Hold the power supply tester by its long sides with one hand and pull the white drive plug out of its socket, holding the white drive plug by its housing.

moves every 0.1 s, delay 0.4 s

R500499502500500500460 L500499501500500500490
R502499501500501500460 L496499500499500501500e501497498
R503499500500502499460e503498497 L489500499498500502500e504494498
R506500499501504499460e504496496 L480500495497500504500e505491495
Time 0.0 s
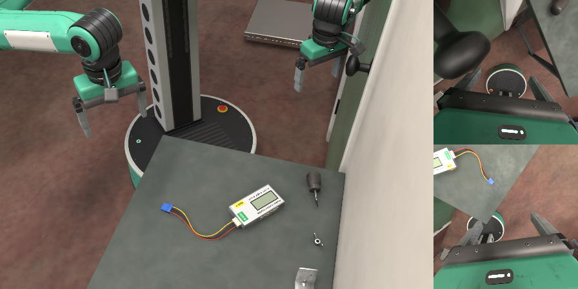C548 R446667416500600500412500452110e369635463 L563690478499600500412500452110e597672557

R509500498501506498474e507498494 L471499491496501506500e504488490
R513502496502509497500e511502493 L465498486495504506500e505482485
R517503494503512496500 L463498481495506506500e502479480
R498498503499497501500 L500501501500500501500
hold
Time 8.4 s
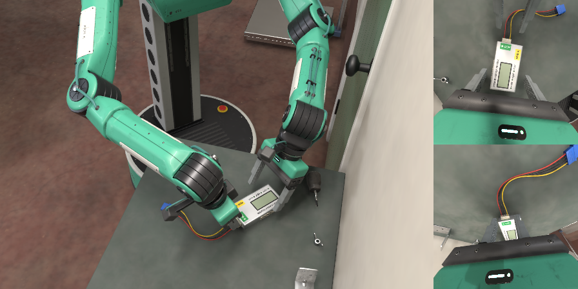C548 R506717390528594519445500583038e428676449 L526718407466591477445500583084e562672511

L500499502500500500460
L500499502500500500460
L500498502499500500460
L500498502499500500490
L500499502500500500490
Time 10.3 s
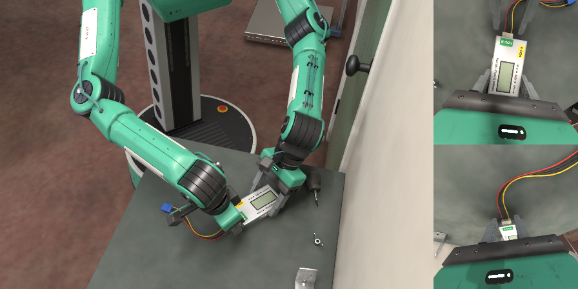C548 R508723391529594519445500584038e429678449 L526725407465591477445500584065e560674512

hold
hold
R501502503500500500472
hold
hold
hold
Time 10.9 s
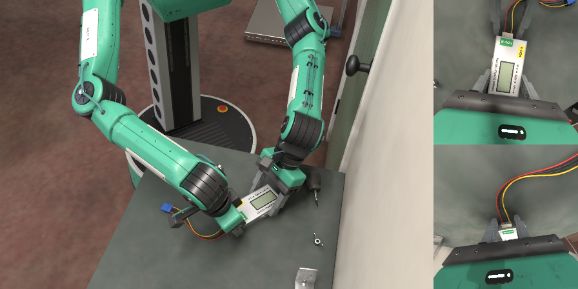C548 R508725391529594518445500584038e430679450 L526725407465591477445500584065e560674512

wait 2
R500500501500500501500 L502498502
R499498500499500501500 L503498503
R497498499499500502500 L504498504
R495498498499500502500 L505498505
R494498497498500503500 L506499505
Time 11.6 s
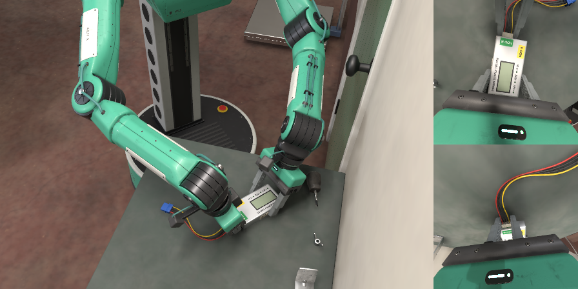C548 R508725391528594518445500584021e429680450 L526725407465591478445500584065e560674512

R493498496 L507499506
R492499496
hold
R492499495498500502500
R492499495498499502500 L508499506
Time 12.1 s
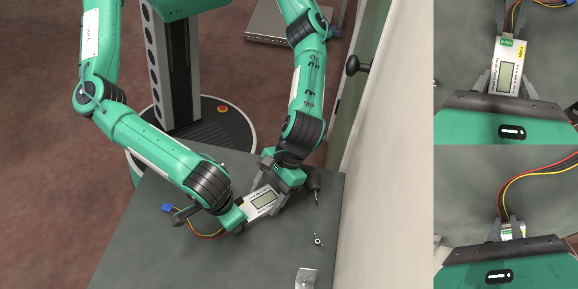C548 R509725391527595518444500583021e430679450 L526725407465591477445500583065e561675512

hold
hold
R491499495498503502500
R491499495498505502500
R491499495498505503500
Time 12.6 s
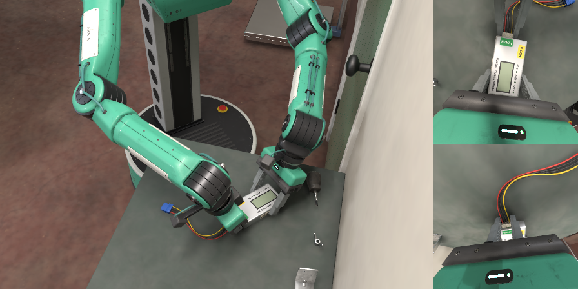C548 R509725392527595518443500582021e430679450 L526725407465590476445500583065e562675513

L509499506
R492499494498499502500
R491499494498497502500
R491499494498498502500
hold
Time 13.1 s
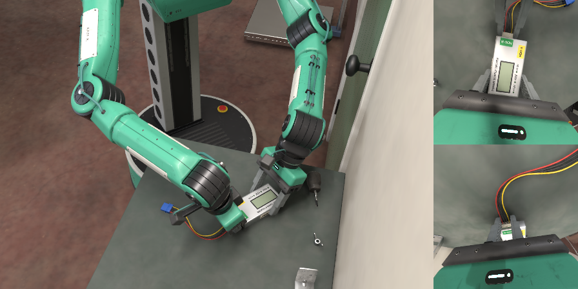C548 R508725392527595517446500584021e429679450 L526725407464590476445500584065e562676513

hold
R491498494498503503500
R491498495498506503500
R491498495498505502500 L509499506
L509499506
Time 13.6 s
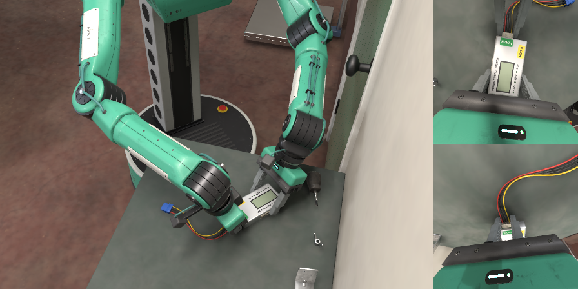C548 R509725392527595518442500582021e430679449 L526725407464590476445500583065e562676513

R491499494499499502500
R491499494498497502500
R491499494498498502500 L510499506
R491498494
R490498494498503503500
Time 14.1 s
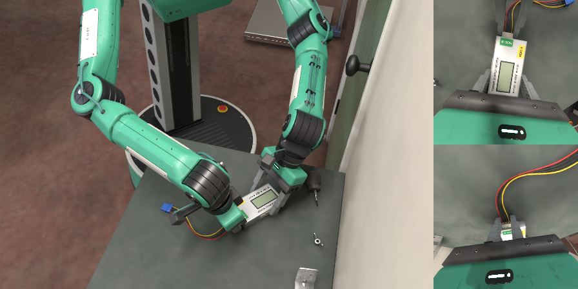C548 R508725392527595518445500584021e429679450 L526725407464590476445500584065e562676513

R490498494498506503500
R490499494498505502500
hold
R491498494498499502500 L510499506
R491498494498497502500
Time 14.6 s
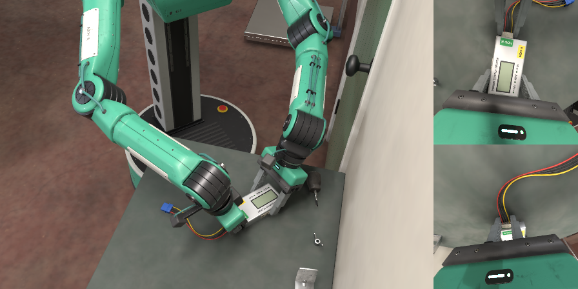C548 R508725391526595518444500583021e430679449 L526725407464590476445500584065e562676513

R491498494498498502500
hold
hold
R490499494498504503500
R490499494498506503500 L510499507
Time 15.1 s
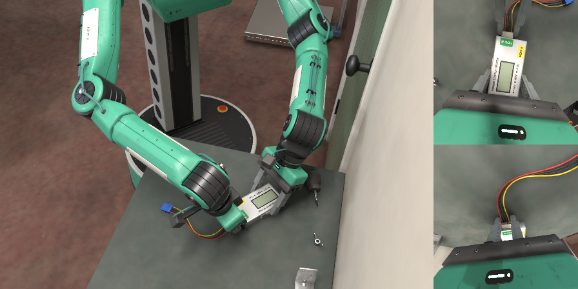C548 R508725391527595518443500582021e430679449 L526725407464590476445500584065e562676513

hold
L510499506
R491498494498499502500
R492498495498497502500
R499497500500497500500
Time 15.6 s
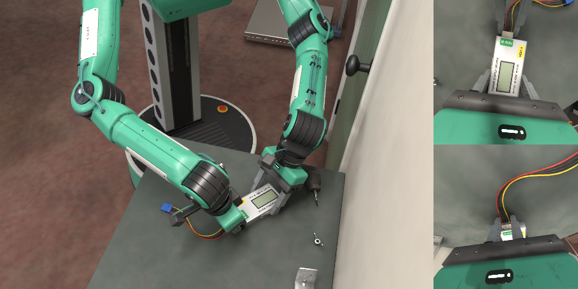C548 R508725391527595518446500584021e429679449 L526725408464590476445500584065e563676513

R500498501500499500500
R500498502500502500500 L501499502
R500499502500505500500
hold
hold
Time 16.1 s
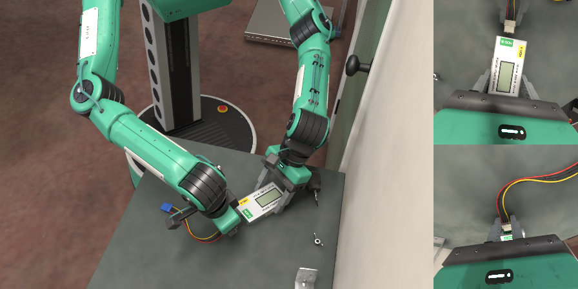C548 R506725389525595517443500582021e429678449 L529725409465591477445500584065e564676514

R500498501
hold
R499498501
R496500499498499502500
R492501496497498504500
R492501496
R494501498499499503500
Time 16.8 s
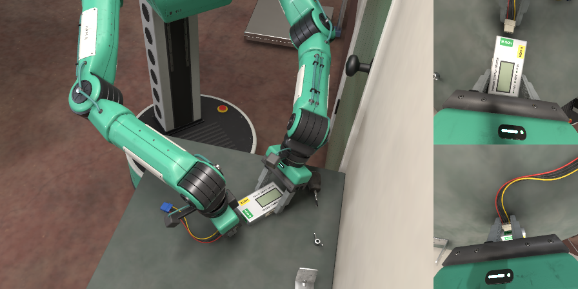C548 R505725389526595516447500585021e428678449 L529725409465591477445500584065e564676514

R496501500
hold
R499501501
L500499502
R499501501500500500517 L500499502500500499527
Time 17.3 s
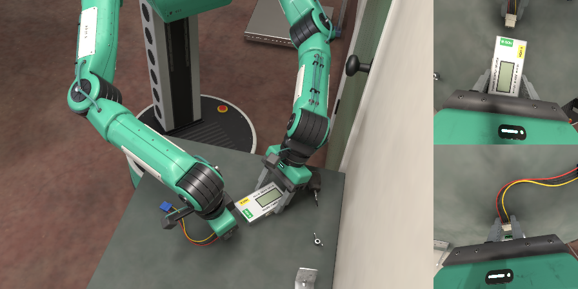C548 R502726387521597514445500584021e428677449 L529725409465591477445500584065e564676514

hold
hold
hold
R501500501 L501498501
R501495501 L500492501
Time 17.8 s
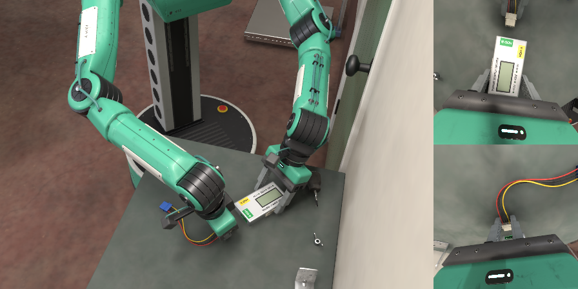C548 R502726387520597514445500583026e428677449 L529725409465591477445500584079e564676514

R500488501e504498499 L499485501
R500478501e504495498 L497477502
R500471500 L495471504
R500468499 L493469505
R499470499 L492471505e502487497
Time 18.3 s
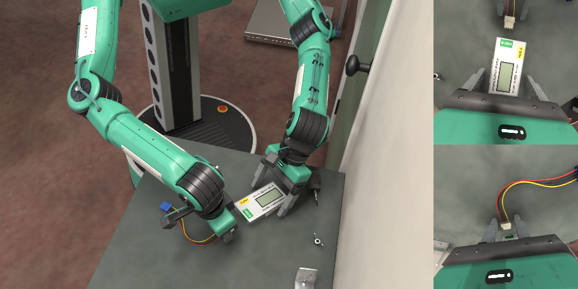C548 R502725387520597514445500583038e428677449 L529723409466591477445500584092e564675514

R499477499 L493478504e502488498
R500484499 L496485504e500493498
R500492500 L499492503
L500497502
hold
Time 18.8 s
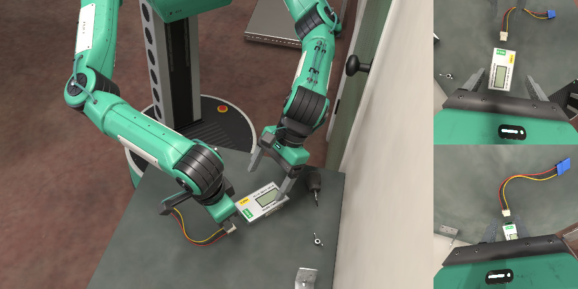C548 R502710386520597514445500583038e428672447 L525709410466591477445501584092e567671513

hold
hold
hold
hold
hold
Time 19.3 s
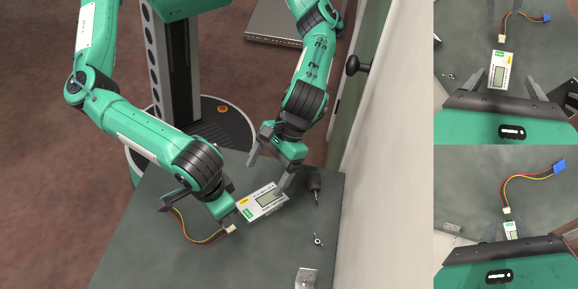C548 R501708386520597514445500583038e428670446 L525707410466591477445500584092e568669513

hold
hold
hold
hold
hold
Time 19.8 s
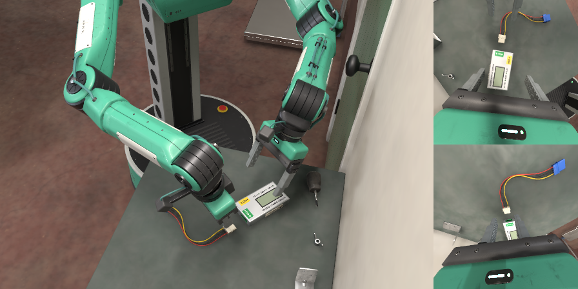C548 R501708386520597514445500583038e428670446 L525707410466591477445500584092e568669513

done
